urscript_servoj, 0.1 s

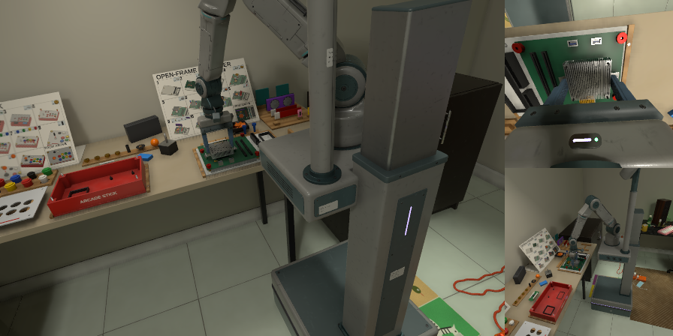R joints -55 37 -14 120 24 24 23, 373 314 61, 0 1 -100, 3 100 1, 79. Torso joints 539. Base. Camera -582 492 544, 81 -25 -52, -35 -93 -11
servoj([-0.9583, 0.6443, -0.2474, 2.1021, 0.4112, 0.4235, 0.4094])
rq_move(71)
set_torso([0.539])
set_base([0.000, 0.000, 0.0000])

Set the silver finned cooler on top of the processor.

servoj([-0.9602, 0.6497, -0.2474, 2.0995, 0.4117, 0.4209, 0.4114])
rq_move(37)
set_base([0.000, 0.000, -0.0001])
